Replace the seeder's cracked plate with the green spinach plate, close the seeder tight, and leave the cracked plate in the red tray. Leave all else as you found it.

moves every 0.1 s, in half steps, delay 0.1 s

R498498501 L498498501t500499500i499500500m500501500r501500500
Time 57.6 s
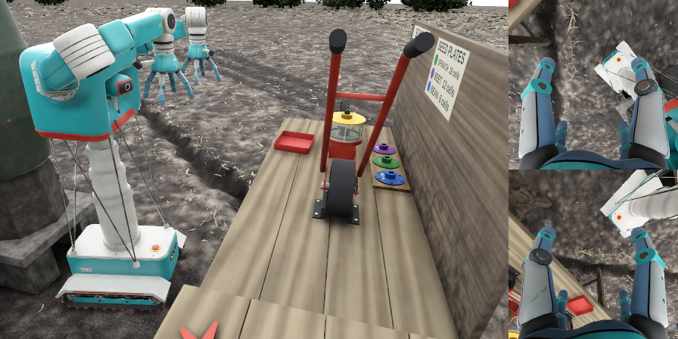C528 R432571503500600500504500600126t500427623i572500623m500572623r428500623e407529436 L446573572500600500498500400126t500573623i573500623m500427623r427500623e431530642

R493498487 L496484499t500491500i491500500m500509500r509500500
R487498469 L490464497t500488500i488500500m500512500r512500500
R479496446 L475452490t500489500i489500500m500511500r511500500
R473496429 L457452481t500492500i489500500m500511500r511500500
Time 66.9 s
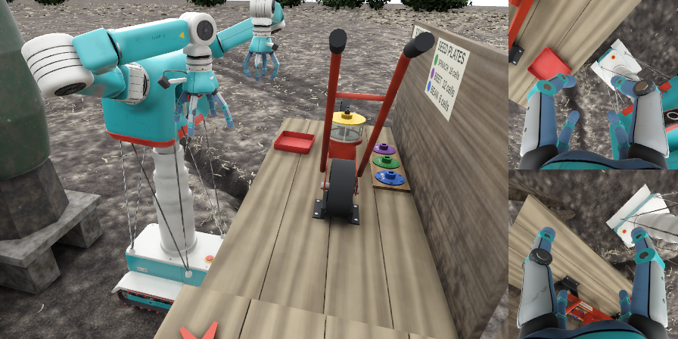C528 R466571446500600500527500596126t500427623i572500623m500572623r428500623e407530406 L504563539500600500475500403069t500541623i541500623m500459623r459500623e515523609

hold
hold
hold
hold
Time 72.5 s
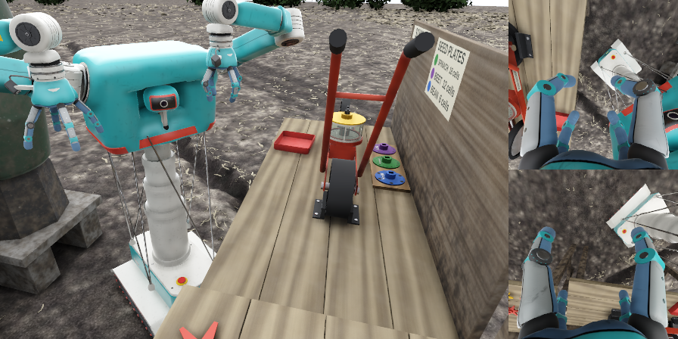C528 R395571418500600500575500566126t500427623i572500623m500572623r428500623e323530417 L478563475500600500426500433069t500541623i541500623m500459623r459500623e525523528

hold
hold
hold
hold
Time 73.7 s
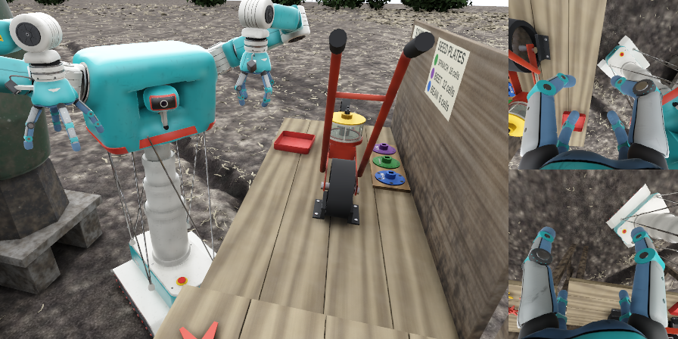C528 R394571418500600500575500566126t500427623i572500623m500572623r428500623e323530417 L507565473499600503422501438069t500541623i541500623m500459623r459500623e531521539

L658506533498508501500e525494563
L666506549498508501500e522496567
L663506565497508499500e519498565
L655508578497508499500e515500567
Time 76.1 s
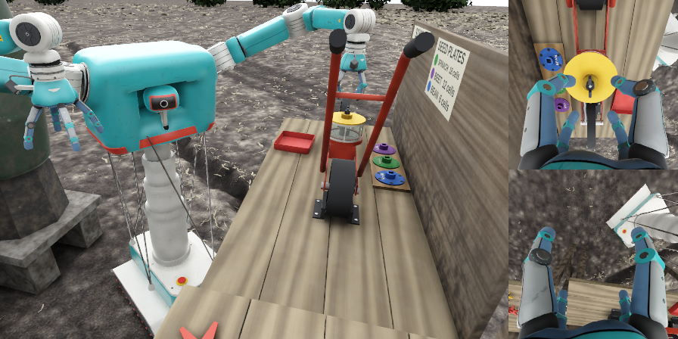C528 R394571418500600500575500566126t500427623i572500623m500572623r428500623e324530417 L573572516500600500415500448069t500541623i541500623m500459623r459500623e538520579

L458530538
L471540525
L486538514
L494530506
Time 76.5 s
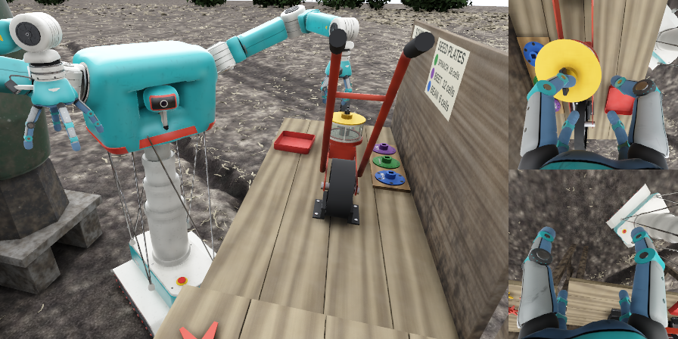C528 R395571418500600500575500566126t500427623i572500623m500572623r428500623e324530417 L567579522500600500415500448069t500541623i541500623m500459623r459500623e537523588

L499524503
L504522499
L522512484e505498473
L541502473
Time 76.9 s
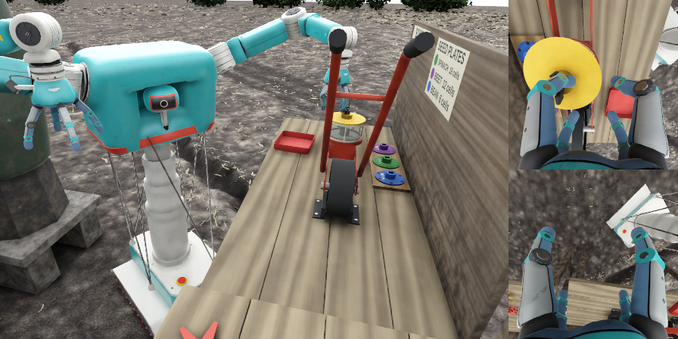C528 R394571418500600500575500566126t500427623i572500623m500572623r428500623e323530417 L568584521500600500415500448069t500541623i540500623m500459623r459500623e538524586

L551498494
L549500531i503500500
L520498557
L484496561
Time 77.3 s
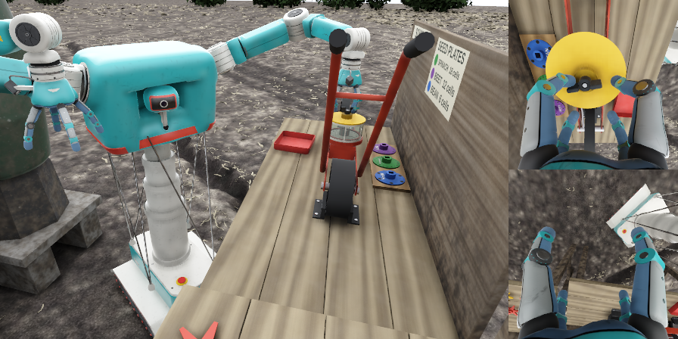C528 R395571418500600500575500566126t500427623i572500623m500572623r428500623e323530417 L577584524500600500415500448069t500541623i544500623m500459623r459500623e539525586

L453496534
L440496498i495500499
L457496462i494500499
L483496440i495500500e507484449
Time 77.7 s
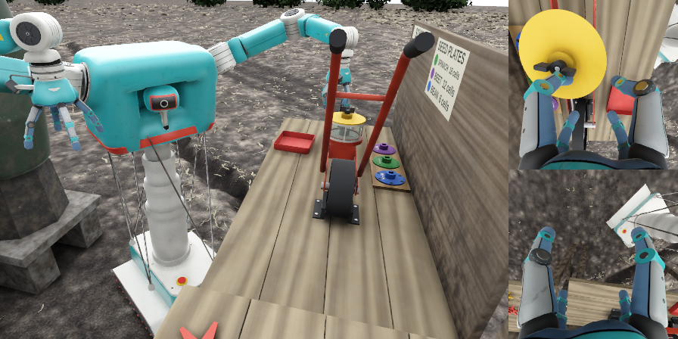C528 R394571418500600500575500566126t500427623i572500623m500572623r428500623e323530417 L568584526501600500415500447069t500541623i540500622m500459623r459500623e537525591

L523500445i499500500e510492439
L551500471i502500501
L554500515i504500501
L538496548i505500501
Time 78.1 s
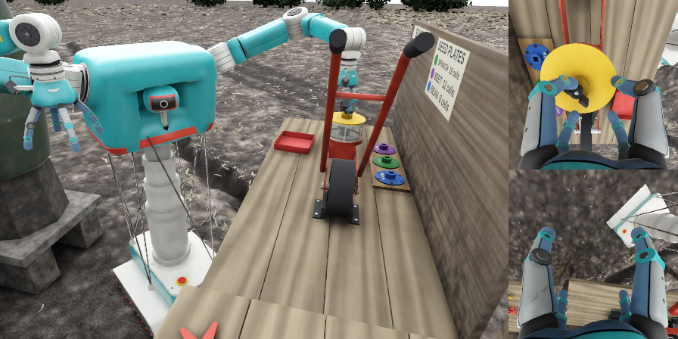C528 R395571418500600500575500566126t500427623i572500623m500572623r428500623e323531417 L575584520500600500415500448069t500541623i539500623m500459623r459500623e539524583

L500496559i504500500
L464498549
L445496513
L446496479i495500500
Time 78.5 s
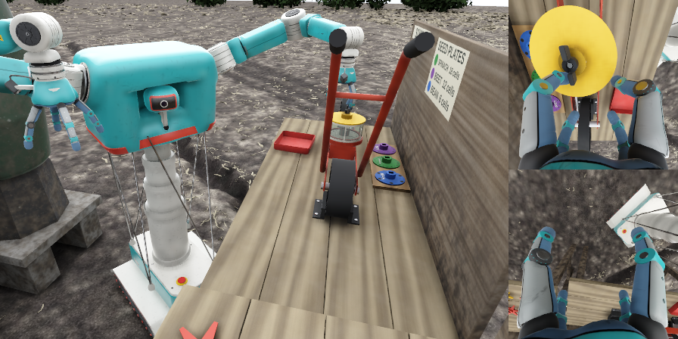C528 R394571418500600500575500566126t500427623i572500623m500572623r428500623e323530417 L571584528500600500415500447069t500541623i547500623m500459623r459500623e537525592

L472496451i494500500
L503496437i496500500e510488439
L540500456
L559500492i503500501
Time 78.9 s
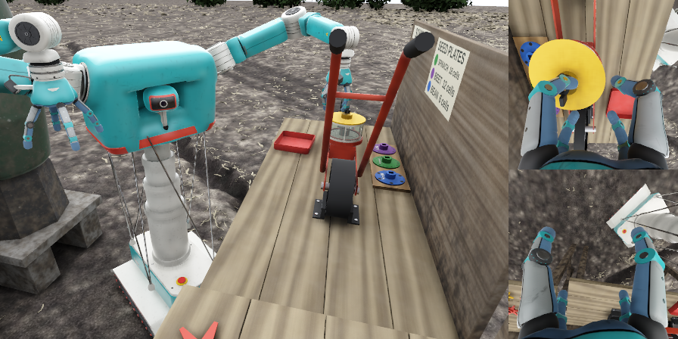C528 R394571418500600500575500566126t500427623i572500623m500572623r428500623e323530417 L571583519500600500415500448069t500541623i537500623m500459623r459500623e538523584

L546500533i504500501
L518498557i505500501
L482498555i502500500
L451496535
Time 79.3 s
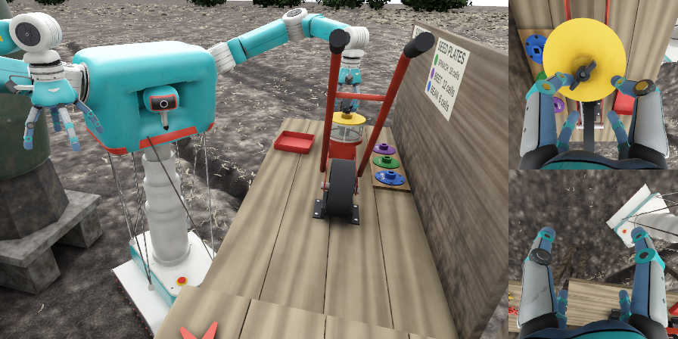C528 R394571418500600500575500566126t500427623i572500623m500572623r428500623e323530417 L575584527500600500415500448069t500541623i546500624m500459623r459500623e538525589

L442496493i496500499
L455496459i494500499
L489496440i495500499
L525500444e511492436
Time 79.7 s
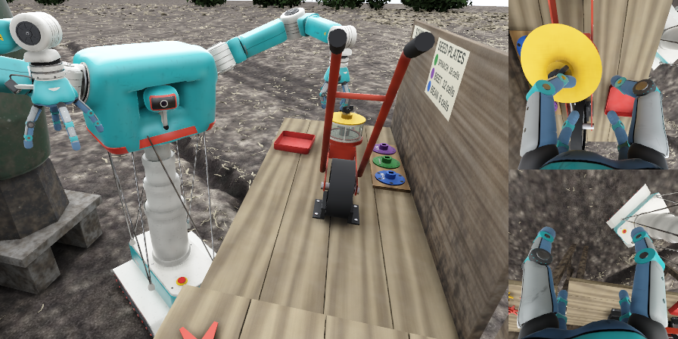C528 R394571418500600500575500566126t500427623i572500623m500572623r428500623e323530417 L567583522500600500415500447069t500541623i538500622m500459623r459500623e538524588

L551502477i502500501
L557500516i504500501
L532498548i504500501
L500496559i503500501
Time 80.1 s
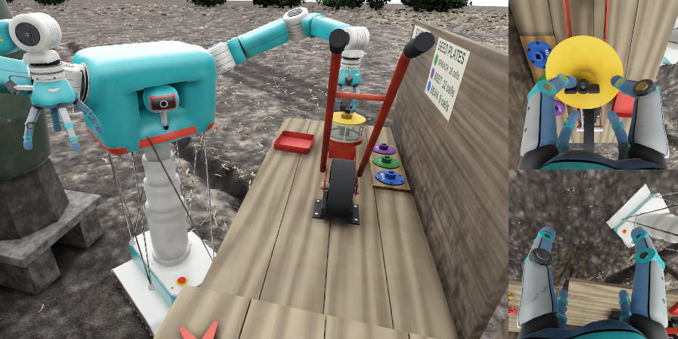C528 R394571418500600500575500566126t500427623i572500623m500572623r428500623e323530417 L577584523500600500415500448069t500541623i543500623m500459623r459500623e539525585

L464496543
L441496515i497500500
L449496476i495500499
L472496446i494500499
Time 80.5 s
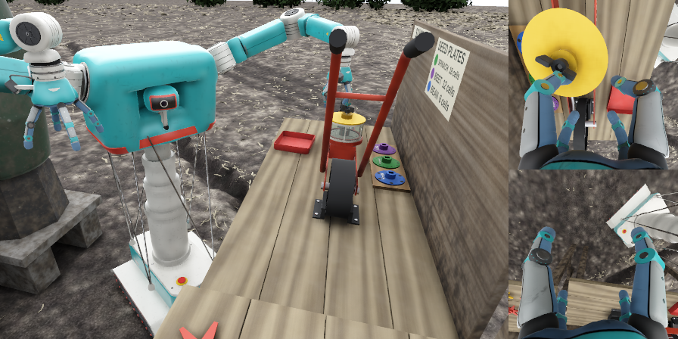C528 R394571418500600500575500566126t500427623i572500623m500572623r428500623e323530417 L568583527501600500415500447069t500541623i543500623m500459623r459500623e537524592

L501498442
L528502458
L536502483
L531498497i503500501e503498480
